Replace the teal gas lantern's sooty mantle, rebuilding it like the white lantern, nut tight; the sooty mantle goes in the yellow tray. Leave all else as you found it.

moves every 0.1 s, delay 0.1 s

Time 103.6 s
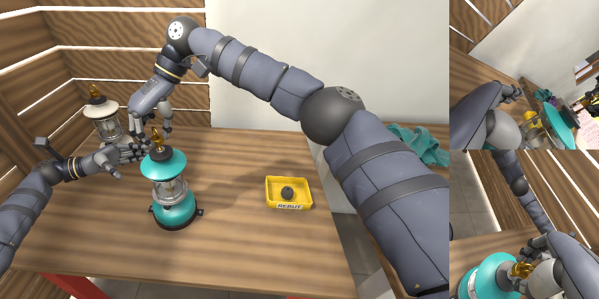C541 R460576346500600500417500445021t515528624i524563625m507564625r490543556l478541551e543547323 L435603355594500467467500406096t515513623i521394624m504394626r487393621l473398603e394600270 E491541

R500505499
R500504499
R500504500
Rt500520494i499493498m499488495
hold
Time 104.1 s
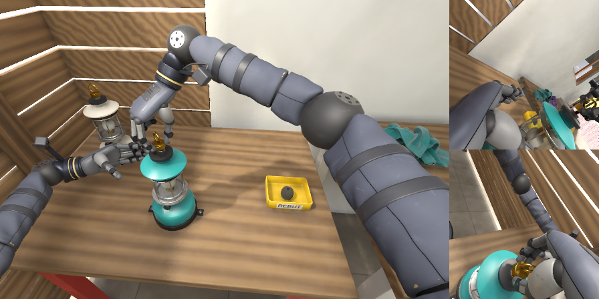C541 R460580347500600500417500445021t515528624i524563625m507564625r490543556l478541551e543549323 L435603355594500467467500406096t515513623i521394624m504394626r487393621l473398603e394600270 E491541

hold
R500500500
R500501500500502500500
R500501500500510500500e512499501
R500501500500521500500
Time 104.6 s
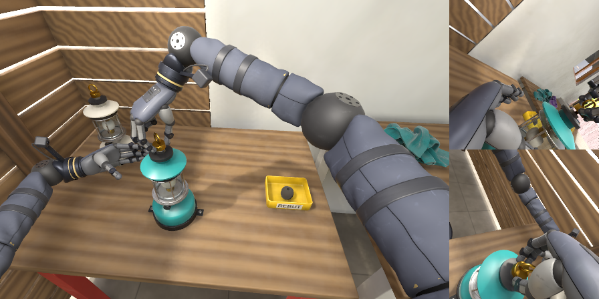C541 R460580347500600500415500447021t515528624i524563625m506564625r490543556l478541551e544549323 L435603355594500467467500406096t515513623i521394624m504394626r487393621l473398603e394600270 E491541

R500501500500533500500
R500501501500541500500e536487499
R500501501500545500500
R500501500500545501500
R501501500500538501500
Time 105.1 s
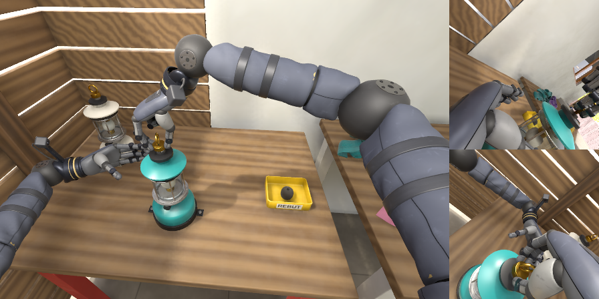C541 R460580347501600501401500511021t515528624i524563625m506564625r490543556l478541551e558544324 L435603355594500467467500406096t515513623i521394624m504394626r487393621l473398603e394600270 E491541

R500501501499529500500
R500501501499516500500e500487497
R501501501500506500500
hold
hold
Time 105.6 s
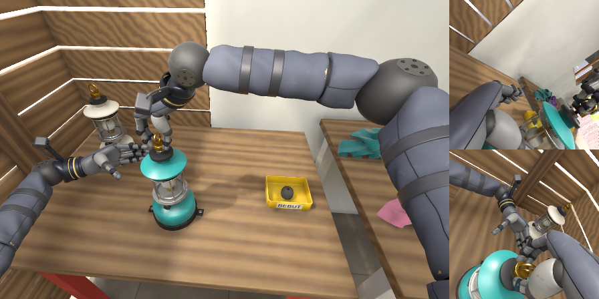C541 R460580347500600501410499544021t514528624i524563625m506564625r490543556l478541551e561535322 L435603355594500467467500406096t515513623i521394624m504394626r487393621l473398603e394600270 E491541

Rt503520494
hold
R500501501t502515496i499495499m499491497
R499500500499500498500t500505499i500498500m500497499
R498498500498500496500t499499500i500501500m500501500
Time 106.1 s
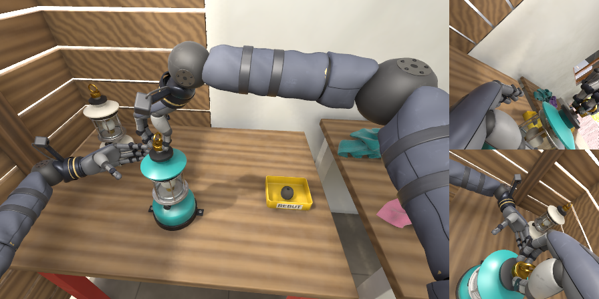C541 R460580347500600500410500544021t515528624i524564625m506564625r490543556l478541551e561535322 L435603355594500467467500406096t515513623i521394624m504394626r487393621l473398603e394600270 E491541

R498498500497500495500t499498500i500502500m500502500
R498498500497500495500t499497500i500503500m500503500
R498497501495500491500t500497500i500504500m500504500
R498496501493500486500t500493500i500508500m500509500r500498504l500499502
R497496501492500484500t500494500i500508500r500499504l501498506
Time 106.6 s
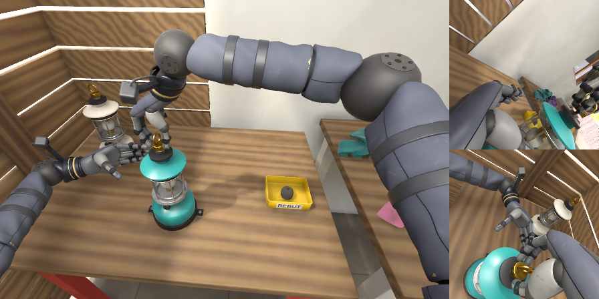C541 R460579347513599493411515544031t514523624i524568625m506569625r490543556l478541551e554533321 L435603355594500467467500406096t515513623i521394624m504394626r487393621l473398603e393600270 E491541

R497497500492500484500t500497500r500498507
R499498500495500490500i499502500l500499502
Rt501500500r500500503l500500502
Rr500500502
Rr500500502
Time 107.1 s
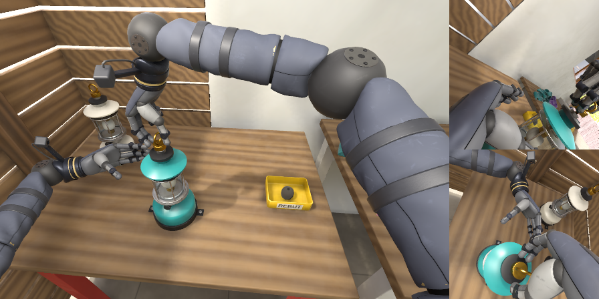C541 R460578347530594485416534542042t515518624i523575625m506576625r490541564l478539557e541531320 L435603355594500467467500406096t515513623i521394624m504394626r487393621l473398603e394600270 E491541

Rl500500502
Rr500500501
hold
hold
R495499495
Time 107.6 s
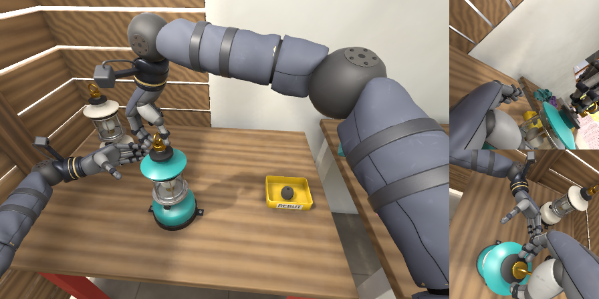C541 R460578347530594485416534542042t515518624i523575625m506576625r490541566l478539560e541531320 L435603355594500467467500406096t515513623i521394624m504394626r487393621l473398603e394600270 E491541

R488499491
R480499491
R476500497
R478500507
R484500517
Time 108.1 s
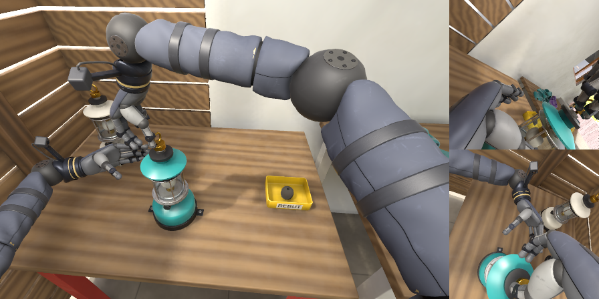C541 R451577344530594485416534542042t515518624i523575625m506576625r490541566l478539560e534531318 L435603355594500467467500406096t515513623i521394624m504394626r487393621l473398603e394600270 E491541

R495500521e483502495
R505500519
R513499514
R517500508
R517500501
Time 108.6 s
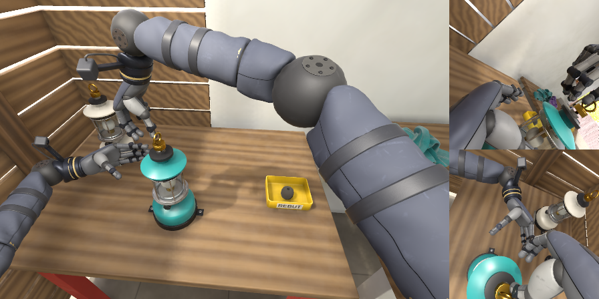C541 R451577353530594485416534542042t515518624i523575625m506576625r490541566l478539560e528533317 L435603355594500467467500406096t515513623i521394624m504394626r487393621l473398603e394600270 E491541

R516500495
R512500488t499496500
R507500483t500494500
R498500482t501493501
R490500485
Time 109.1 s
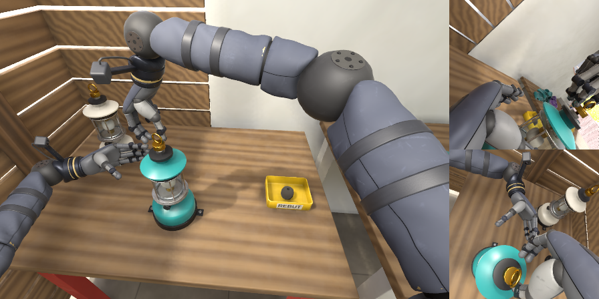C541 R457578349530594485416534542041t512520624i523575625m506576625r490541566l478539560e537532319 L435603355594500467467500406096t515513623i521394624m504394626r487393621l473398603e393600270 E491541

R484500491t504497501
R482500497
R484500505t505503500
R489500511t503506499e481499495
R496500515t501508499
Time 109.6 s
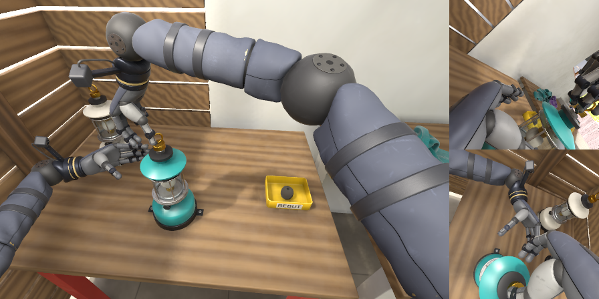C541 R450578348530594485416534542049t517511625i523575625m506576625r490541566l478539560e531533318 L435602355594500467467500406096t515513623i521394624m504394626r487393621l473398603e393600270 E491541

R504500516t498508499
R511501513t496507499
R516500508t495504500
R518500500t494501500
R517500493t494498500
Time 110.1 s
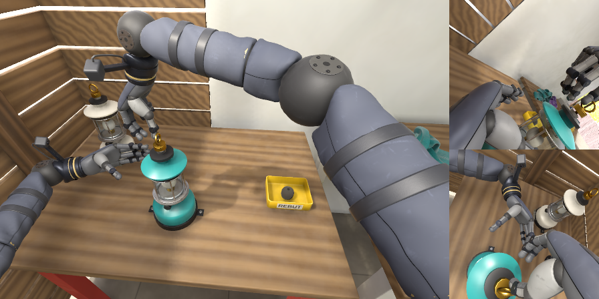C541 R454578353530594485416534542036t518524624i523575625m506576625r490541566l478539560e531533317 L435603355594500467467500406096t515513623i521394624m504394626r487393621l473398603e394600270 E491541

R511501486t495494501 L502499500
R504500482t498492501
R495500483t501491501 L500499499
R488500486t504492501
R483500492t505495501 L499500499
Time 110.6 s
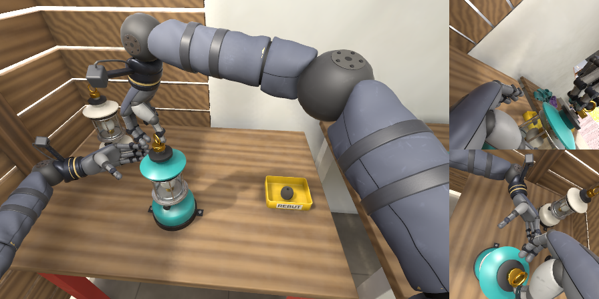C541 R456578347530594485416534542042t509518624i523575625m506576625r490541566l478539560e537532319 L435603355594500467467500406096t515513623i521394624m504394626r487393621l473398603e393600270 E491541

R482500499t507499501
R486500507t507503500
R491500513t505506500
R499500516t502508500
R506501515t499509499
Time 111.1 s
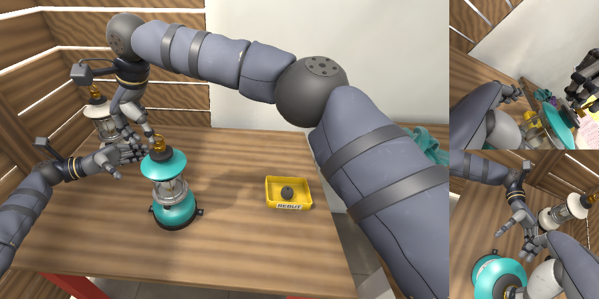C541 R450578350530594485416534542049t520512625i523575625m506576625r490541566l478539560e529533317 L435603355594500467467500406096t515513623i521394624m504394626r487393621l473398603e394600270 E491541

R513501511t496508499e507498503
R518501505t494505499
R518500496t492501500
R516501490t493497500
R508501485t496493501
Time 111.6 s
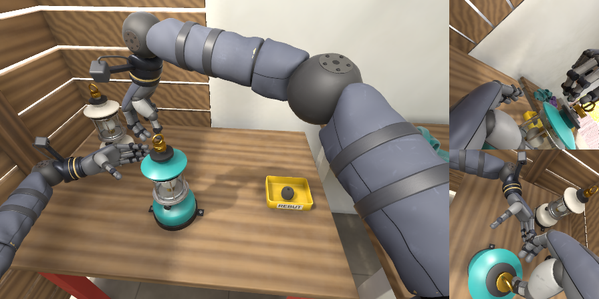C541 R456578352530594485416534542033t514527623i523575625m506576625r490541566l478539560e534533318 L435603355594500467467500406096t515513623i521394624m504394626r487393621l473398603e394600270 E491541

R500500482t499491501
R491499483t501491501
R485499488t504492501
R482500496t506496501
R483500503t507500501
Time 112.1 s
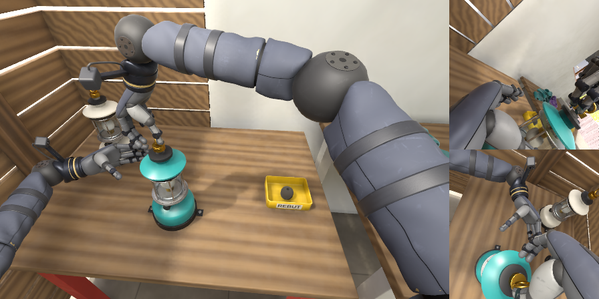C541 R453578346530594485416534542048t510513624i523575625m506576625r490541566l478539560e535532319 L435603355594500467467500406096t515513623i521394624m504394626r487393621l473398603e393600270 E491541

R488500510t506505501
R494500514t504508500
R503501515t501510500
R510501514t498510499
R516501509t495507499e512497504
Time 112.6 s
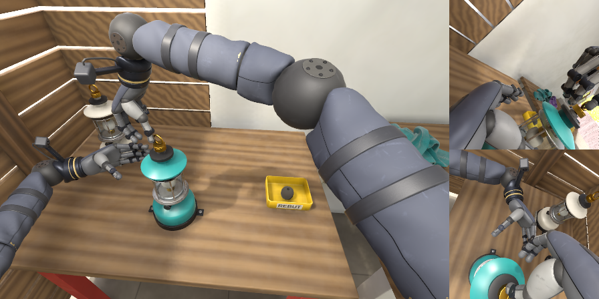C541 R451578352530594485416534542043t521517625i523575625m506576625r490541566l478539560e528534317 L436603355594500467467500406096t515513623i521394624m504394626r487393621l473398603e394600270 E491541

R518501501t494503499
R516500493t493499500
R513500487t494494500
R505500483t497492501
R497500482t500491501 L501499499
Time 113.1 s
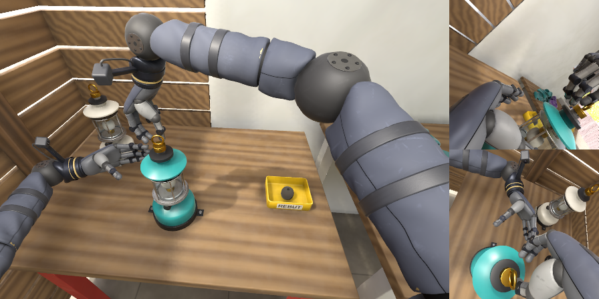C541 R457579350530594485416534542035t512525623i523575625m506576625r490541566l478539560e536532319 L435603355594500467467500406096t515513623i521394624m504394626r487393621l473398603e394600270 E491541

R488500486t503491501 L500499499
R483500491t505494501
R482500499t507498501
R484500506t507502501
R490500509t505506500
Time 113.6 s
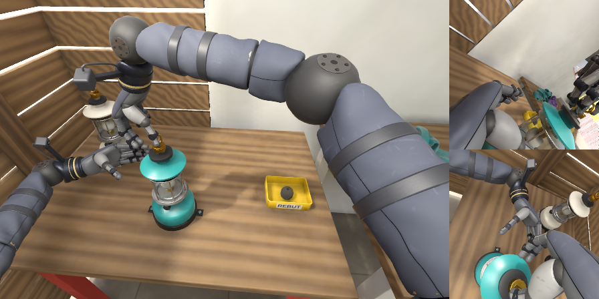C541 R451579347530594485416534542050t514510625i523575625m506576625r490541566l478539560e532533318 L435603355594500467467500406096t515513623i521394624m504394626r487393621l473398603e393600270 E491541

R496500509t502508500
R502500503t499509499
R504501494t498508499
R503500488t497506499
R501500486t497502500e508494500
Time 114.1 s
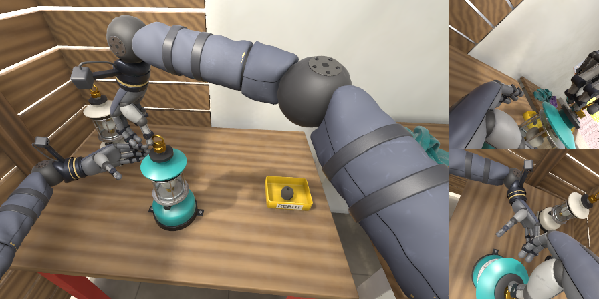C541 R450579348530594485416534542041t518520624i523575625m506576625r490541566l478539560e530533317 L435603355594500467467500406096t515513623i521394624m504394626r487393621l473398603e394600270 E491541

R505500488503500505500t498499500
R512502491506500511500t499498500
R518502496507501514500t499498500
R520503501506501515500
R519503506506501514500
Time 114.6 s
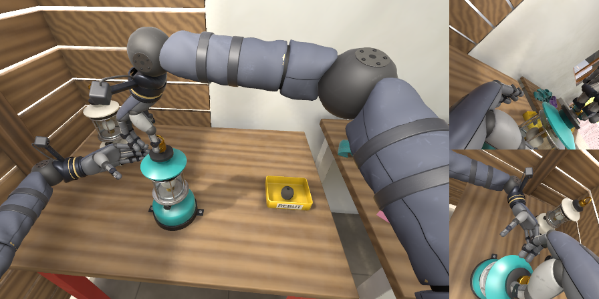C541 R455580344515599493412517545041t515519624i523575625m506576625r490541566l478539560e545532320 L435603355594500467467500406096t515513623i521394624m504394626r487393621l473398603e393600270 E491541

R516503508506501513500
R510502505504500508500
R504501502
hold
hold
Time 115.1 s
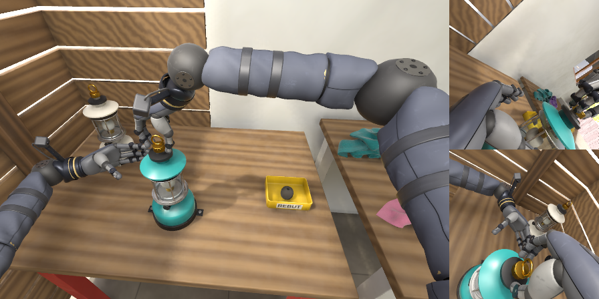C541 R460581346500600500411500546041t515519624i523575625m506576625r490541566l478539560e561535322 L435603355594500467467500406096t515513623i521394624m504394626r487393621l473398603e393600270 E491541

R500500500500500500500
hold
Rt500504500i500496500m500496500
Rm500495500
Rt500504500i500496500m500495500
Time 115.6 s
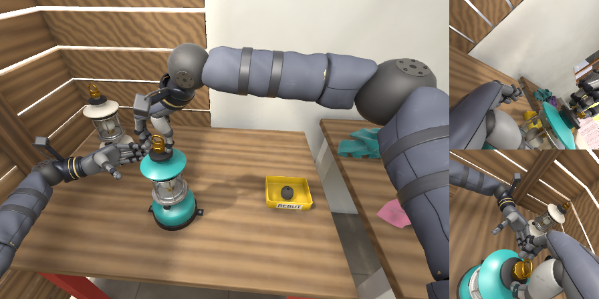C541 R460581347500600500411500546037t515521624i523573625m506573625r490541566l478539560e561535322 L435603355594500467467500406096t515513623i521394624m504394626r487393621l473398603e393600270 E491541

Rt500504500i500496500m500495500
Ri500496500m500495500
Rt500503500i500496500m500495500
Rt500504500i500496500m500495500
Ri500496500m500500499
Rt500501500i501500500m500499499
